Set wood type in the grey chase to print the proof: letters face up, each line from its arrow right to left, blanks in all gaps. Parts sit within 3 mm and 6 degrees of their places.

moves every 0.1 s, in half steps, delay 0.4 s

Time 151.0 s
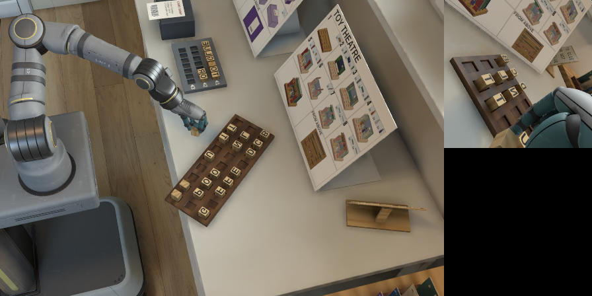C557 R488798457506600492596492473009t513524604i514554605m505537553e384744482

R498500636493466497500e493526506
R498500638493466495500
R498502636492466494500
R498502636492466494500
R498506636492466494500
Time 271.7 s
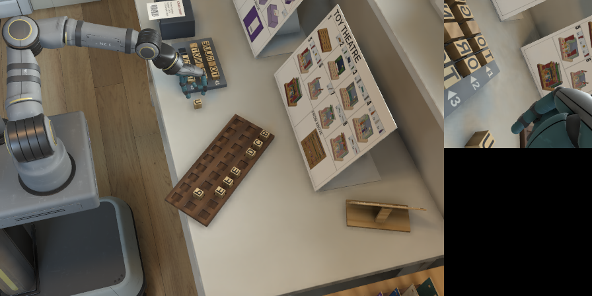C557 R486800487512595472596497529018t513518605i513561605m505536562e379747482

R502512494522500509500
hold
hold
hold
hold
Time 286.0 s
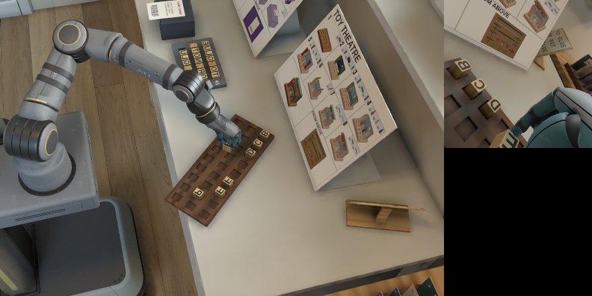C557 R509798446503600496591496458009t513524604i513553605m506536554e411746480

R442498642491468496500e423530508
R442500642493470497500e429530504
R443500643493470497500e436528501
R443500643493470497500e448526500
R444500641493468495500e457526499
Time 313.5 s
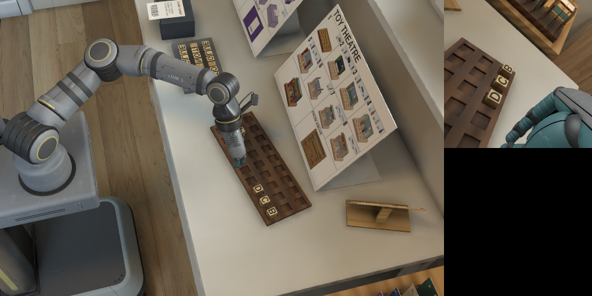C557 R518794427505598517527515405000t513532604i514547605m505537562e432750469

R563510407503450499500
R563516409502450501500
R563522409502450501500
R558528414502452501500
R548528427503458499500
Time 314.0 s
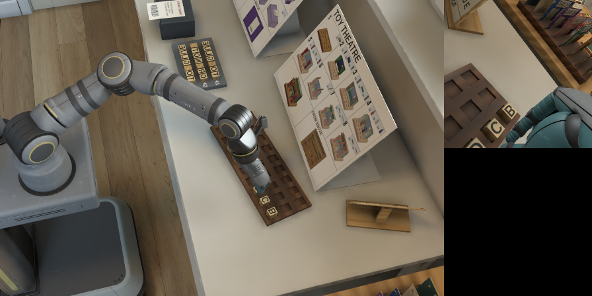C557 R531794409498598519557517419000t513532604i514547605m505537562e444746454

R537526444503468499500
R521518466503480499500
R512510483
hold
hold
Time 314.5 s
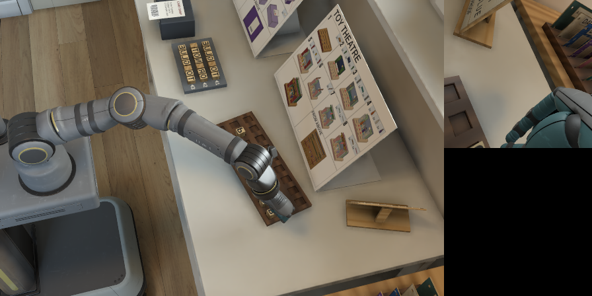C557 R543799393491598519579519442000t513532604i514547605m505537562e453749430

hold
hold
R497524497
R495548496498502499500e505518519
R495558496
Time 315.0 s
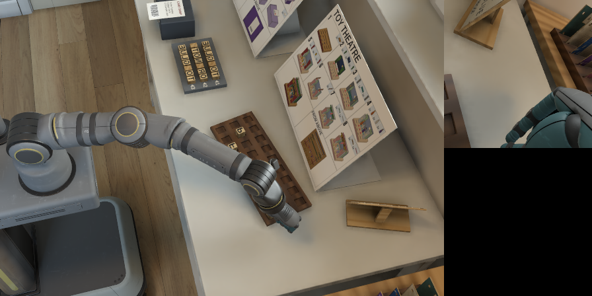C557 R545801388489598519584519450000t513532604i514547605m505537562e455753422

R496552500
R492536509
R488524523
R482512527500502500500
R476504527500506500500
R462502527500510500500
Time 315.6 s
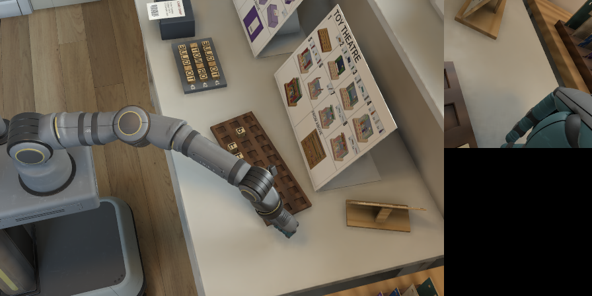C557 R545808388490598518584518449000t513532604i514547605m505537562e455755424

R450500535500514500500
R441500542500516500500t501495502
R437502547502518501500e464470585
R438502550501518503500t501494502
R439502552499518502500t500494502
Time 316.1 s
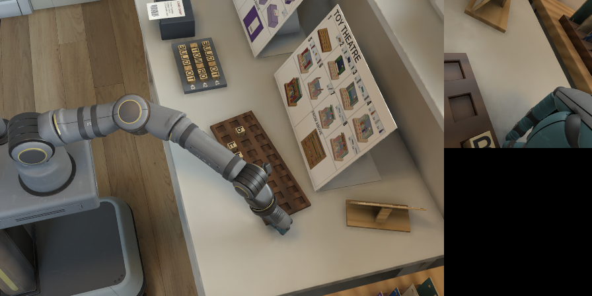C557 R542811391491598518583518447000t512535603i514547605m505537562e454753432

R441500553499518502500
R442500554500516500500t500494501
R453500545500514500500t500495501
R465500535500510500500
R482498516
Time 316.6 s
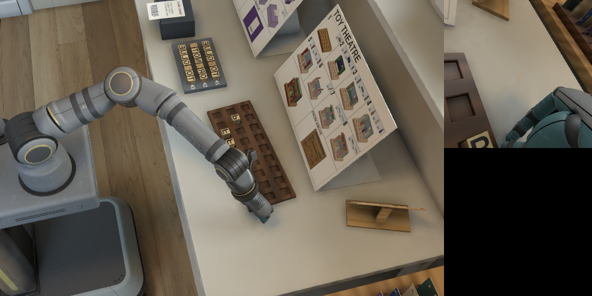C557 R530811401493598520576518438000t513534604i514547605m505537562e447747448

R492494503
R499480493
R502464490t501498500
R501436492t500502499e495486496
R502418494t500503499
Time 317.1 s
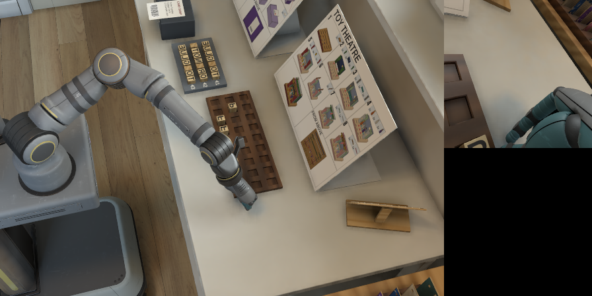C557 R521811409495598520570518431000t512530605i514547605m505537562e440743458

R501430498t500503499
hold
hold
hold
hold
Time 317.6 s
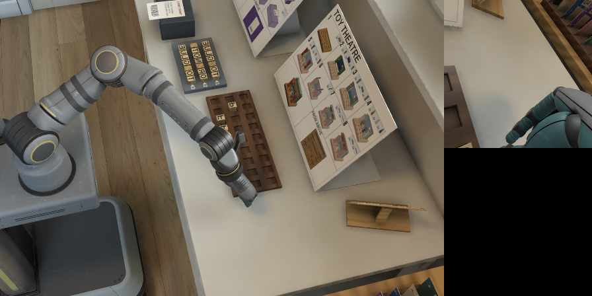C557 R521803408495598520570518431000t513530605i514547605m505537562e439741457

hold
R500492500500492500500t500497500i500504500
R500484500498480499500t500491500i499509500
R500476500495468496500t500486500i499515500
R500470500494460493500t500482500i499517500
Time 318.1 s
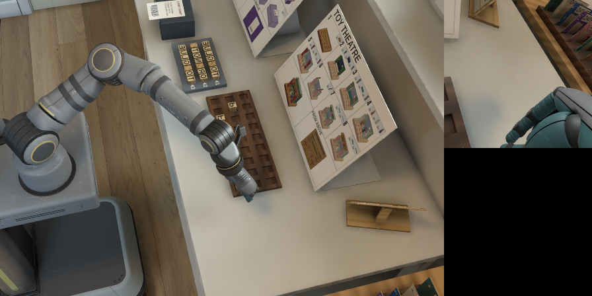C557 R521798407495598520570518431000t513531604i514547605m505537562e438740457

R500468500492454492500t500481500i500518500
R500466500494452493500t500481500i500518500
R502464501492452492500t500481500i500518500
R500464500494452493500t500482499i500517499e487466475
R500464500492452492500
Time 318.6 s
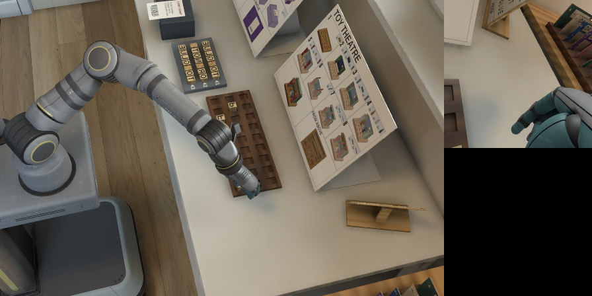C557 R521794408494598517581515443022t513516604i513563605m505537562e437736455

R500466500492452492500
R500466500492452492500
R500466500494452493500
R500464500494452493500
R499464502494450493500
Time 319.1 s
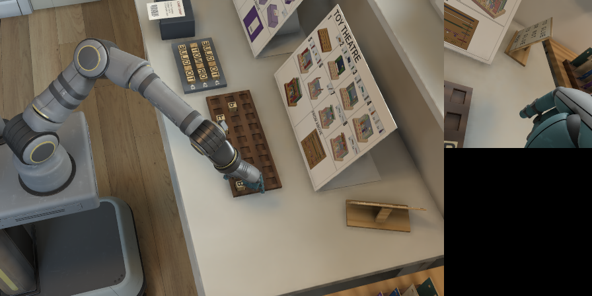C557 R521787407494599510596508472059t513490604i513587604m505537562e434728451

R500464500492450492500
R500464500492452492500
R500470500493460495500
R500476500495468496500
R500486500
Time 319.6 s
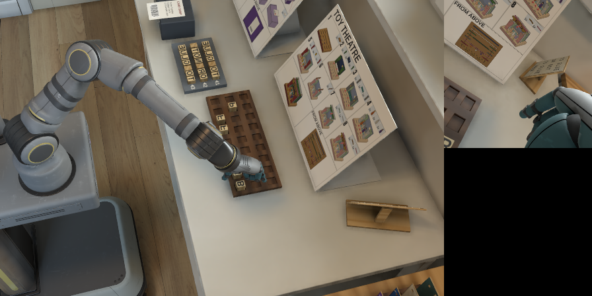C557 R521781408497600504600503504060t513489603i513587605m505537562e432722444

hold
hold
hold
hold
hold
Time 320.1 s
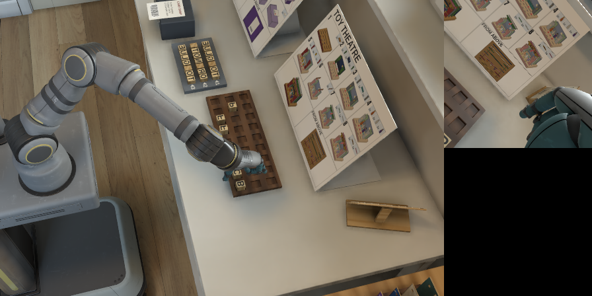C557 R521776408500600500596500527060t513489603i513587605m505537562e431720439

hold
hold
hold
hold
hold
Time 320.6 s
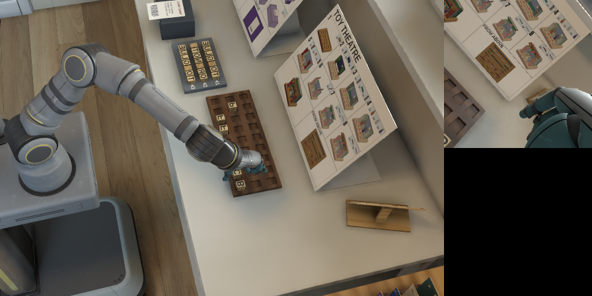C557 R521776408500600500596500528060t513489603i513587605m505537562e431720438

hold
hold
hold
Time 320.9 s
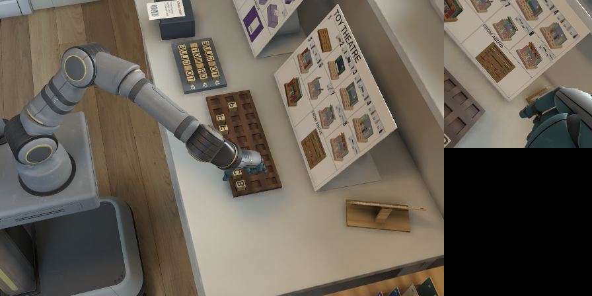C557 R521776408500600500596500528060t513489603i513587605m505537562e431720438

hold
hold
hold
hold
hold
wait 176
done
